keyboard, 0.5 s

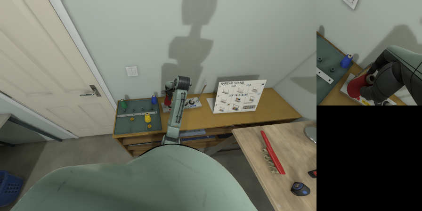R 77 599 533, -1 100 1, -21 -1 98, 20, tips 19 28 148, 20 79 150, 8 54 75, -13 52 67. Base. Head 24 54. Camera 865, 0 81 59, 100 0 0

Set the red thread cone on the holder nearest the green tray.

> d41 f33 w73 x15
